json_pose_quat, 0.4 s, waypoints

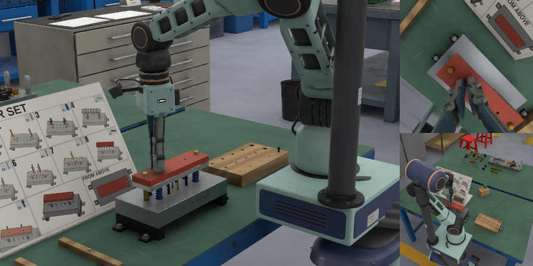R 318 226 963, 0 0 -100, 87 -50 0, 7. Base. Camera -624 1220 1484, 60 -73 -32, -77 -63 -1
{"arm": {"position": [0.318, 0.226, 0.963], "rotation": [0.002, 0.866, 0.501, -0.001], "gripper": 0.007}, "base": [0.000, 0.000, 0.000]}

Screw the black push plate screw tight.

{"arm": {"position": [0.319, 0.225, 0.963], "rotation": [0.001, 0.900, 0.435, -0.002], "gripper": 0.000}}
